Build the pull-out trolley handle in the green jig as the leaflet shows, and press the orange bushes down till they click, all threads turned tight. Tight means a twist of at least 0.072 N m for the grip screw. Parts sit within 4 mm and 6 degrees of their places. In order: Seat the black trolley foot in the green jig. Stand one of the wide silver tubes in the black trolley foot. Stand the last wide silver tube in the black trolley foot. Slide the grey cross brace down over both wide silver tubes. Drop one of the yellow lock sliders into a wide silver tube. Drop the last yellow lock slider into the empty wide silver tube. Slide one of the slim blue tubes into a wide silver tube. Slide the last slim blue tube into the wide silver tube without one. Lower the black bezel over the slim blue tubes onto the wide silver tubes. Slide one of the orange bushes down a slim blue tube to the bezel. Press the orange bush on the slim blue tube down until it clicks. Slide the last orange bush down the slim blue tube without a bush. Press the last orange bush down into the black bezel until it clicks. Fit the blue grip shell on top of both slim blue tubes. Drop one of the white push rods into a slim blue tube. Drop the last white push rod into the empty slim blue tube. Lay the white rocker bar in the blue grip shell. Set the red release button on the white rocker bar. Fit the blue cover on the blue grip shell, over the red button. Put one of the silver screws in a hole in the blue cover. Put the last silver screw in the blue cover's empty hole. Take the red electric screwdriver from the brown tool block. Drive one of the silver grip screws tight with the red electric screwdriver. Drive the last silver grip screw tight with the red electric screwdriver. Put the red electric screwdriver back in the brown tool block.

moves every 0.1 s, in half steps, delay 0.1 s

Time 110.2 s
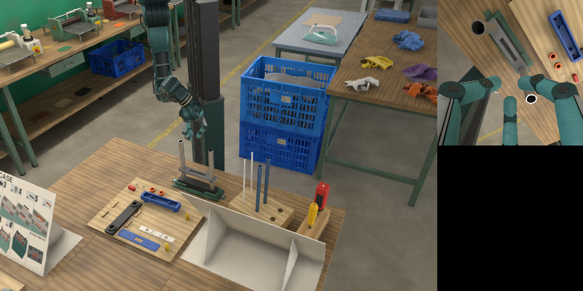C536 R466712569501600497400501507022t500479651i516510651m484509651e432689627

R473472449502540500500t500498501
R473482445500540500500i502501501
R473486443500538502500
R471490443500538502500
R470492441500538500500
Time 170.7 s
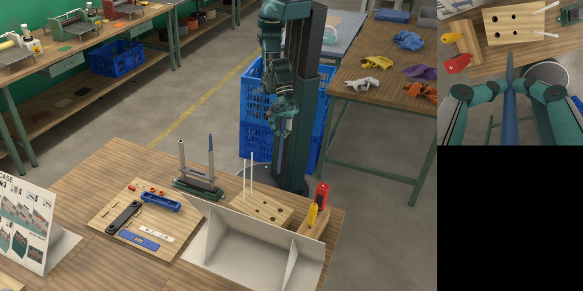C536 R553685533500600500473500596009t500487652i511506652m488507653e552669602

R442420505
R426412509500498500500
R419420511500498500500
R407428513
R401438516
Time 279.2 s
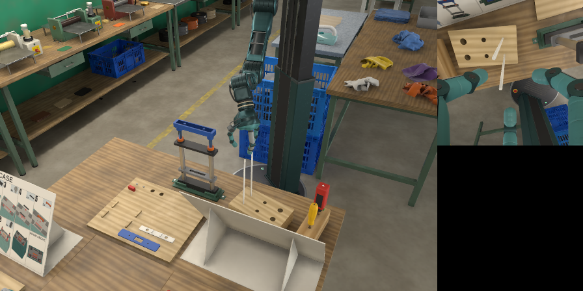C536 R522703537499600500471500596066t500459652i535520653m464521652e532663616

R529512504
R517506504
R510504503
hold
R502500500
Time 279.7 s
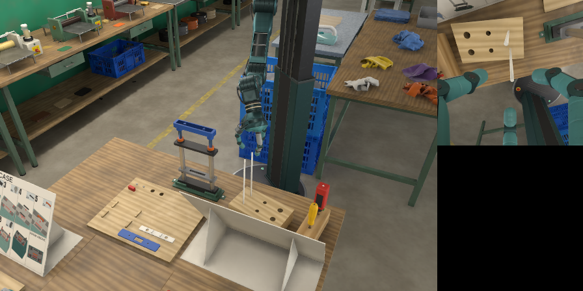C536 R528706538500600500471500596066t500459652i535520653m464521652e536666617

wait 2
Rt500502500i497498500m502499500
Rt500508500i492496500m507496500
Rt500512500i489494500m510494500
Rt500512500i489494500m510494500
Rt500512500i489494500m510494500
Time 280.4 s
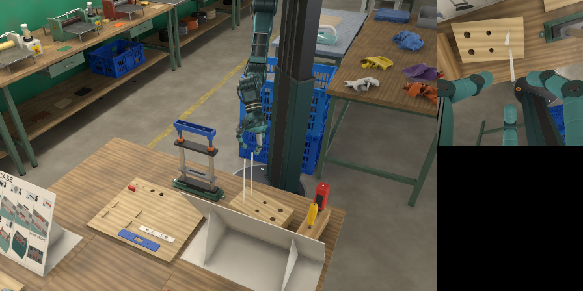C536 R528706538500600500471500596047t500468652i527516653m471516652e536666617

Rt500512500i489494500m510494500
Rt500505500i495497500m510494500
Rt500505500i495497500m505497500
Rt500501500i498499499m501499499
Rt500505498i493496497m504498497
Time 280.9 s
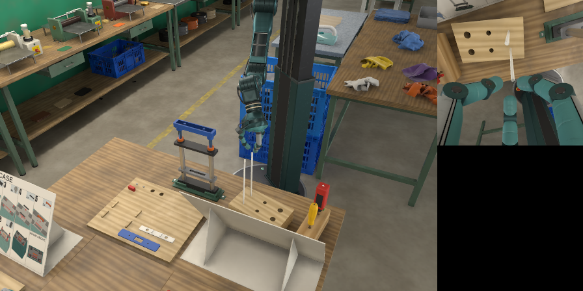C536 R528706538500600500471500596021t500481652i516509653m484509653e536666617

Rt500502500i499499500m502499500
Rt500502499i497498499m503498499
Rt500503499i495497498m505497498
Rt500499501i502501501m499500501
hold
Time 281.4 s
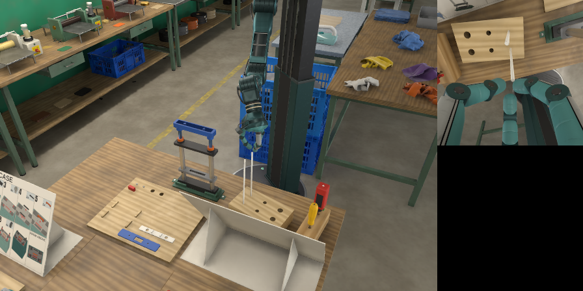C536 R528706538500600500471500596010t500485651i510506651m488507650e536666617

R500502500t500498501
R498518502500502500500
R496538503
R496560503
R498574500
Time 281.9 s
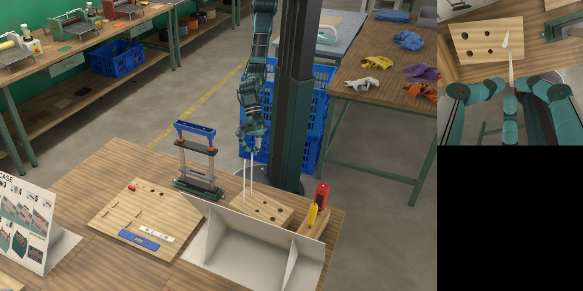C536 R527711539500600500472500596017t500483652i515508653m486508652e536667618

R498582502
R500580500
R500570500
R500560500
R500542500498500502500
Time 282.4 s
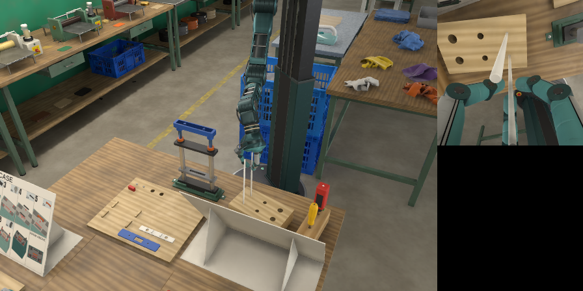C536 R527730539500600501472499596017t500483652i515509653m486508652e536668620

R500528500
R500518500
R500514500
hold
hold
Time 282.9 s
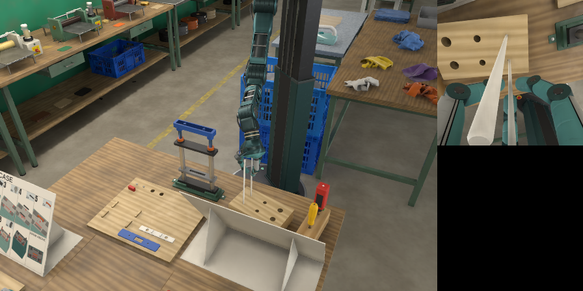C536 R527737538499600500472500596017t500483652i515509653m486508652e536668619

hold
Rt500502500i497498500m502499500
Rt500505500i495497500m504498500
Rm504497500
Rt500505500i495497499m504497500
Rt500505500i495497500m505497500
